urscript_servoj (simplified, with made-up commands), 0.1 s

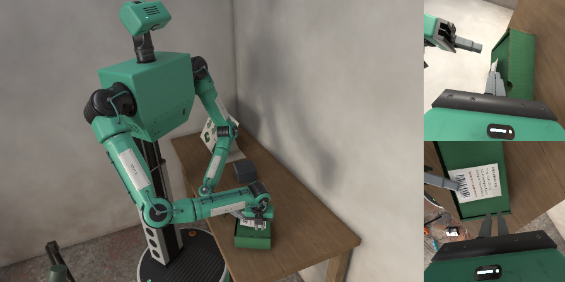R joints 38 12 -64 76 46 -81 -62, 540 0 122, -5 14 -99, 91 42 1, 14. L joints 13 21 -86 84 -69 -72 23, 428 43 85, 98 -5 -21, -21 1 -98, 0. Torso joints 877. Base. Camera 910 -731 1016, -54 68 -50, 81 57 -9
right: servoj([0.6653, 0.2137, -1.1227, 1.3265, 0.8063, -1.4194, -1.0871])
right: rq_move(223)
left: servoj([0.2248, 0.3635, -1.5009, 1.4628, -1.1989, -1.2650, 0.3984])
left: rq_move(254)
set_torso([0.877])
set_base([0.000, 0.000, 0.0000])

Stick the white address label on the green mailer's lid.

right: servoj([0.6627, 0.1935, -1.1298, 1.3155, 0.7957, -1.4166, -1.0756])
left: servoj([0.2249, 0.3649, -1.5005, 1.4648, -1.1973, -1.2641, 0.3973])
left: rq_move(255)
set_base([0.000, 0.000, 0.0001])
